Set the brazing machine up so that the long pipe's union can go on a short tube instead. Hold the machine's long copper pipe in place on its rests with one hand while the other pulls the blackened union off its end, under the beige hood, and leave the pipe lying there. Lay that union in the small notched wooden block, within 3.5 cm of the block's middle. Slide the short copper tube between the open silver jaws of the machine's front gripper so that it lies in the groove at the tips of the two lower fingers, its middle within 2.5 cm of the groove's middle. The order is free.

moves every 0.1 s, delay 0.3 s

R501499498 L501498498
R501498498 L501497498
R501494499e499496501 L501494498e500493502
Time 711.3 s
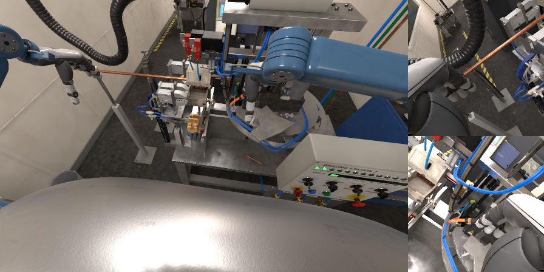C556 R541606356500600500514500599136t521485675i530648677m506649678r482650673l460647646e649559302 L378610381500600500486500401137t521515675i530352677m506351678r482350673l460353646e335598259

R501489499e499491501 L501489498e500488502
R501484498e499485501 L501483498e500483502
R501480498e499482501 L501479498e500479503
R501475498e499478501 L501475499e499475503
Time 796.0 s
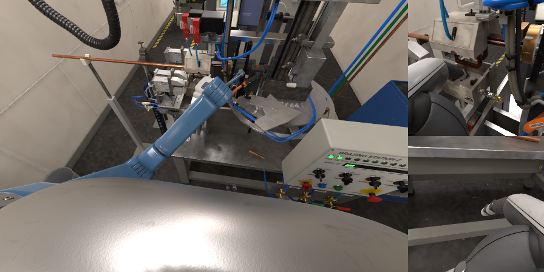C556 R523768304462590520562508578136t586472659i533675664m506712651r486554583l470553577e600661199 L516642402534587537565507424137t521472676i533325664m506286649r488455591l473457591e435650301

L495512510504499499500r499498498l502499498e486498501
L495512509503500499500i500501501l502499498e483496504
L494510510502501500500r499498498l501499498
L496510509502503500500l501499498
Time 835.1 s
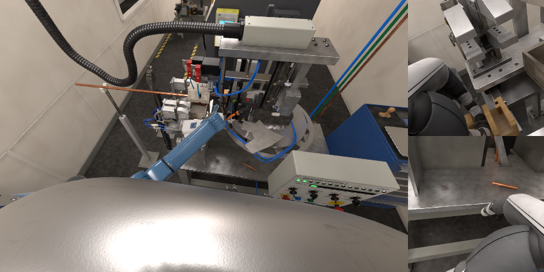C556 R523768304462590520562508578136t586472659i533675664m506712651r486554583l470553577e600660199 L484707391500597523599504484009t521454676i522412678m510436589r486439579l469441572e439657287

Lt500501500i500499500
hold
Lt500501500i500499500
Lt500501500i500499500
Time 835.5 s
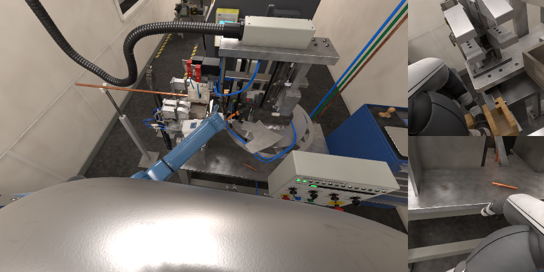C556 R523768304462590520562508578136t586472659i533675664m506712651r486554583l470553577e600661199 L484707391500597523599504484011t521455676i522411678m510436589r486439579l469441572e439657288

Lt500503500i500497500
Lt500507500i500494500m500500503r500501502l500501502
Lt500509501m500505506r501505505l501504504
Lt500506501m499501508r500503508l500501506
Lt500501501m500503508l501501504
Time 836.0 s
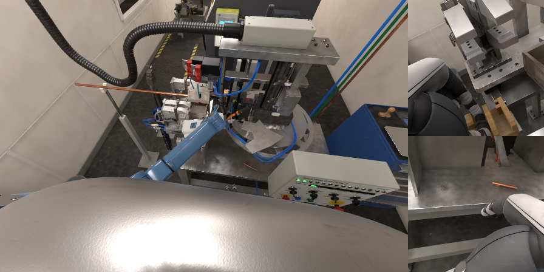C556 R523768304462590520562508578136t586472659i533675664m506712651r486554583l470553577e600661199 L484707391500597523599504484014t522458676i522408678m510436589r486439579l469441572e439657288

Lt500498500m499499509r500500504l500499505
Lm500499507r500500503l500499504
Lm500498505r500500503l500500502
Lr500500503l501500502
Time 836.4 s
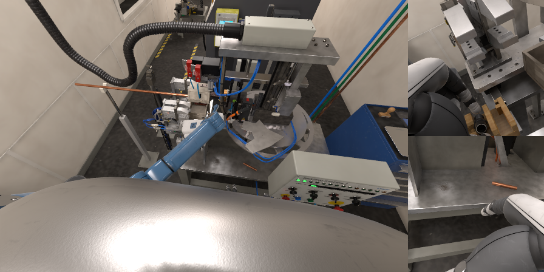C556 R523768304462590520562508578136t586472659i533675664m506712651r486554583l470553577e600661199 L484707391500597523599504484021t521464677i522404679m509440599r486443588l469443578e439657288

Lr500500503
L500497499r500500503l501501502
L500495499
L500492499
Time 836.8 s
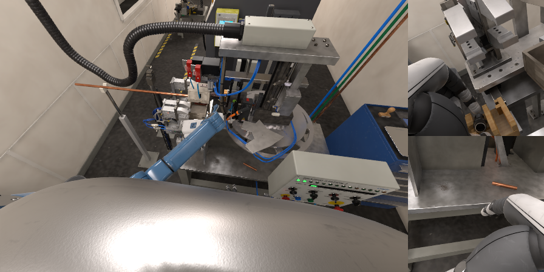C556 R523768304462590520562508578136t586472659i533675664m506712651r486554583l470553577e600661199 L484707391500597523599504484021t522463677i522404679m509438605r486443591l469443582e439657288

L499490498l500501501
L500488496502500499500
L501486492505500499500
L501485487509500499500
